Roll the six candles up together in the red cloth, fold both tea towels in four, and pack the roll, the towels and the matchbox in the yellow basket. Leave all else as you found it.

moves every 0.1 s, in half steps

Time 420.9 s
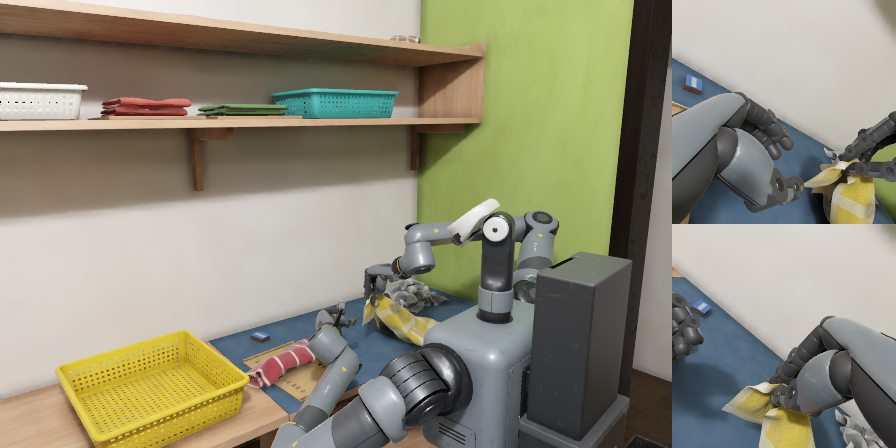C512 R525626589476594525434465567000t516538624i524551625m506552626r487547621e640574578 L507633569563521575577501436030t517476623i526430624m506430625r485430621e476654434

L535524533506488489500e557574542
L531526535503494495500e540546540
L523520529e525526530
L514512517e512512516
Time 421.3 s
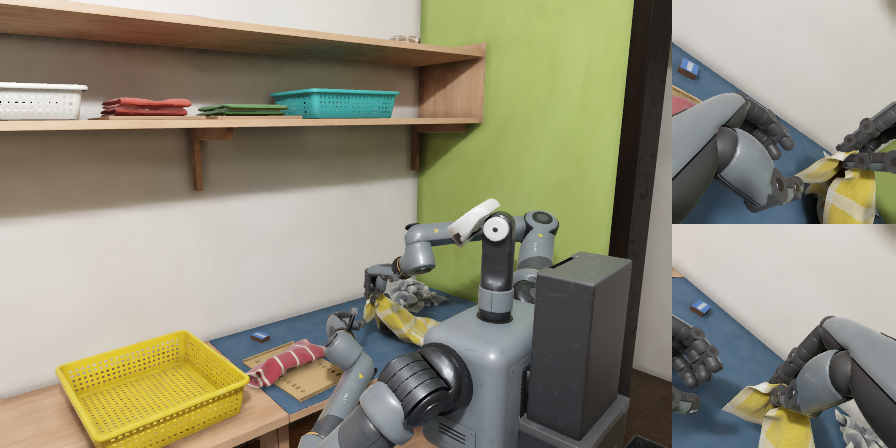C512 R525626589476594525434465567000t516538624i524551625m506552626r487547621e640574578 L513638575560517578579500439030t517476623i526430624m506430625r485430621e486666442

hold
hold
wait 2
L503500506
L507502513
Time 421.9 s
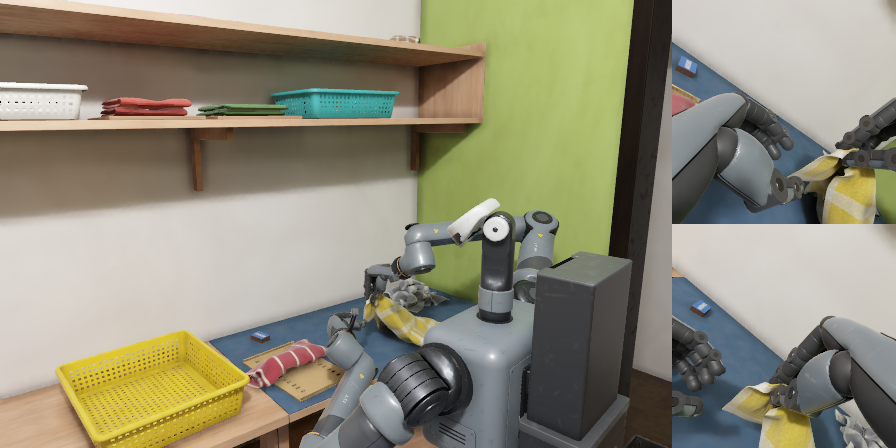C512 R525626589476594525434465567000t516538624i524551625m506552626r487547621e640574578 L513638576560517578579500439030t517476623i526430624m506430625r485430621e486667443

L511504522
L515504527
L516506529
L519506528
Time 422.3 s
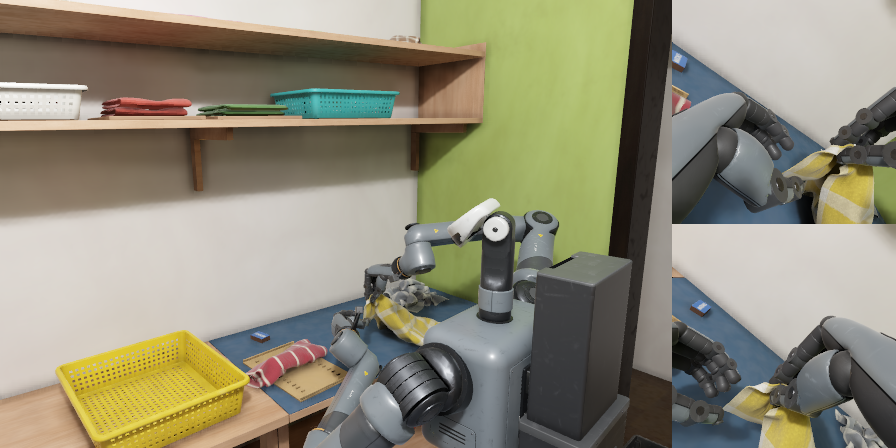C512 R525626589476594525434465567000t516538624i524551625m506552626r487547621e640574578 L516639582560518578579500439030t517476623i526430624m506430625r485430621e489668449

L521506528
L521506525e512506527
L516504520e509504521
L511502513e507504516
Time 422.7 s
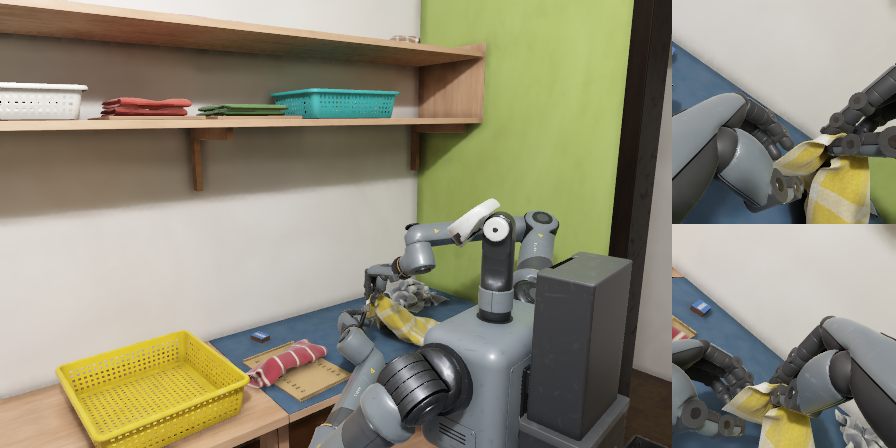C512 R525626589476594525434465567000t516538624i524551625m506552626r487547621e640574578 L520641587560518578579500439030t517476623i526430624m506430625r485430621e491670455

L506500506e505502507
Le502500501
L500500500
hold
hold
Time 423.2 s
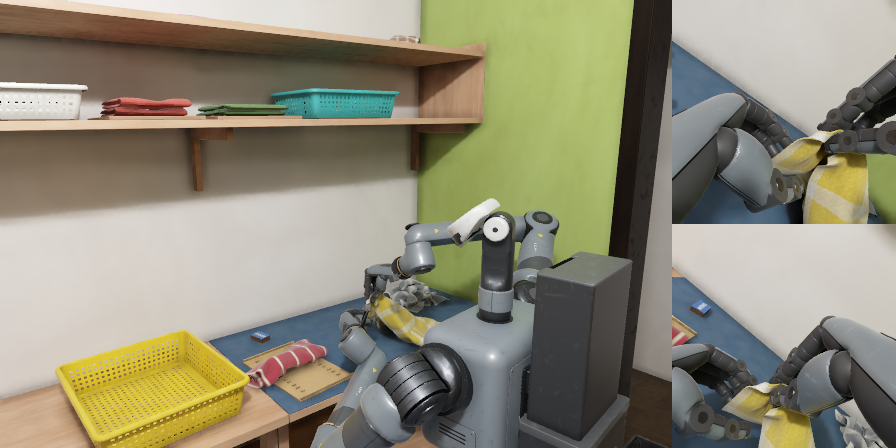C512 R525626589476594525434465567000t516538624i524551625m506552626r487547621e640574578 L521641588560518578579500439030t517476623i526430624m506430625r485430621e492670456

Lt500496500i500504500m500506499r501506500
hold
Li500504501m500505500r501506499
Lt500497500i500504500m500504500r501506499
